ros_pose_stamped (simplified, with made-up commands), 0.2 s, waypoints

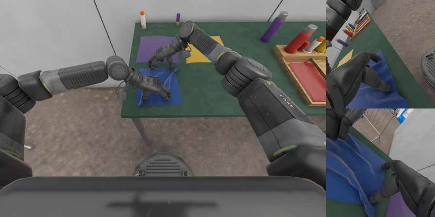R 610 10 818, 0 10 -99, -2 99 10, 94, tips 15 -9 124, 24 100 126, 6 100 125, -10 41 66, -22 39 60. L 412 34 820, 0 -11 -99, -2 99 -11, 88, tips 15 3 125, 23 -100 125, 6 -101 125, -10 -40 66, -21 -39 59. Base. Head 0 57. Camera 102 1 1314, 47 0 -88, 0 -100 0
right_pose: {position: {x: 0.6096, y: 0.0096, z: 0.8184}, orientation: {x: -0.010, y: 0.999, z: 0.050, w: 0.002}}
right_gripper: {position: 0.0941}
right_thumb: {thumb_x: 0.0153, thumb_y: -0.0091, thumb_z: 0.1238}
right_index: {index_x: 0.0238, index_y: 0.1000, index_z: 0.1257}
right_middle: {middle_x: 0.0065, middle_y: 0.1000, middle_z: 0.1252}
right_ring: {ring_x: -0.0095, ring_y: 0.0407, ring_z: 0.0659}
right_little: {little_x: -0.0216, little_y: 0.0387, little_z: 0.0598}
left_pose: {position: {x: 0.4120, y: 0.0336, z: 0.8200}, orientation: {x: -0.010, y: 0.999, z: -0.054, w: 0.002}}
left_gripper: {position: 0.0884}
left_thumb: {thumb_x: 0.0152, thumb_y: 0.0027, thumb_z: 0.1255}
left_index: {index_x: 0.0235, index_y: -0.1004, index_z: 0.1252}
left_middle: {middle_x: 0.0063, middle_y: -0.1009, middle_z: 0.1251}
left_ring: {ring_x: -0.0097, ring_y: -0.0400, ring_z: 0.0657}
left_little: {little_x: -0.0210, little_y: -0.0393, little_z: 0.0593}
base: {forward: 0.0000, left: 0.0000, turn_left: 0.000}
head: {pan: 0.000, tilt: 1.001}

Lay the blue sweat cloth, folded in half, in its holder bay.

right_pose: {position: {x: 0.6096, y: 0.0017, z: 0.8162}, orientation: {x: -0.009, y: 0.999, z: 0.052, w: 0.001}}
right_gripper: {position: 0.0960}
right_thumb: {thumb_x: 0.0154, thumb_y: -0.0108, thumb_z: 0.1236}
right_index: {index_x: 0.0237, index_y: 0.0994, index_z: 0.1258}
right_middle: {middle_x: 0.0064, middle_y: 0.0997, middle_z: 0.1252}
right_ring: {ring_x: -0.0095, ring_y: 0.0407, ring_z: 0.0654}
right_little: {little_x: -0.0214, little_y: 0.0391, little_z: 0.0594}
left_pose: {position: {x: 0.4118, y: 0.0380, z: 0.8183}, orientation: {x: -0.010, y: 0.998, z: -0.055, w: 0.001}}
left_gripper: {position: 0.0931}
left_thumb: {thumb_x: 0.0153, thumb_y: 0.0086, thumb_z: 0.1242}
left_index: {index_x: 0.0232, index_y: -0.1001, index_z: 0.1252}
left_middle: {middle_x: 0.0063, middle_y: -0.1014, middle_z: 0.1251}
left_little: {little_x: -0.0207, little_y: -0.0392, little_z: 0.0593}
